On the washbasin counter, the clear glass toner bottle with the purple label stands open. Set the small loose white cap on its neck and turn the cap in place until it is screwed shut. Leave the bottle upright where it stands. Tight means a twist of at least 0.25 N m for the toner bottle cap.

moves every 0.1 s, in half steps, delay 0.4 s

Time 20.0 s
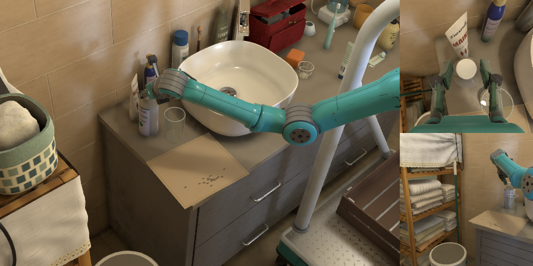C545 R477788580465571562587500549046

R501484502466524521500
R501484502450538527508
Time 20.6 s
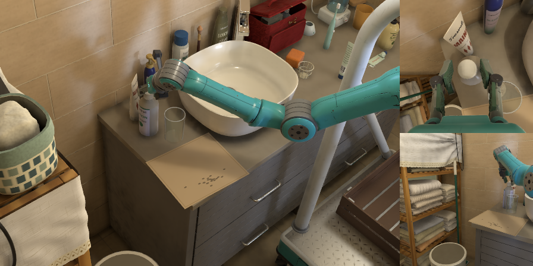C545 R476786580465578551592520534046

R504498502428564509500
R504500502432564500495
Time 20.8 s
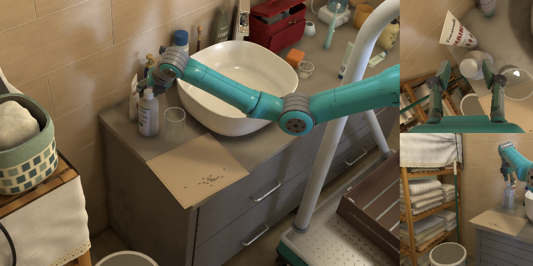C545 R476785580465586538594534508054

R503504500439558494500
R503506500448550492492
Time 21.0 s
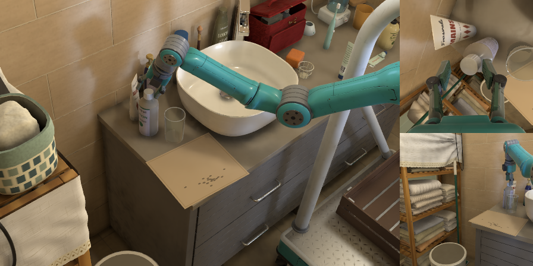C545 R476785580466591522589539475054

R503506500464534494500
R504504502479520497500
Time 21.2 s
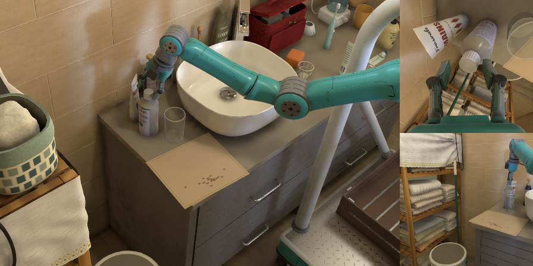C545 R476785580467594505578530445054

R504502499490510498500
R503500500
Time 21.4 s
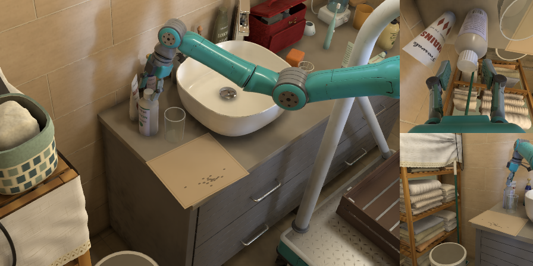C545 R476786580470595491564514424053

hold
hold
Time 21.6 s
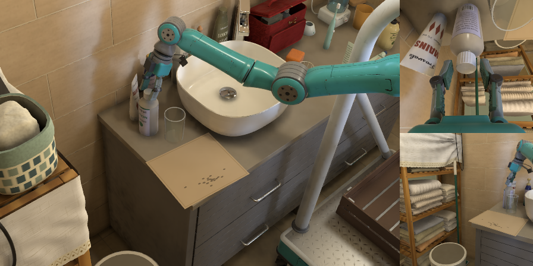C545 R476787580470594484555503417046

R503496500500500500460
R503496500500500500460
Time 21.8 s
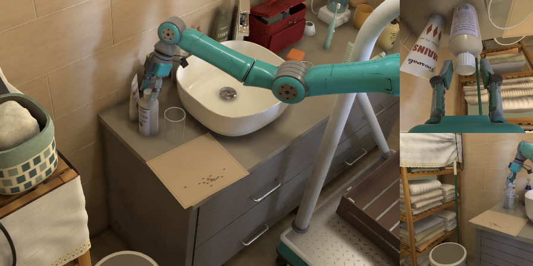C545 R477788580471594482552500415046

R503496500500500500460
R503496500500500500460
R503496500500500500468
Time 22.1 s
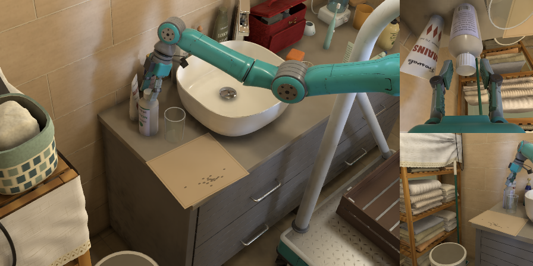C545 R476788580471594482553500415046

hold
hold
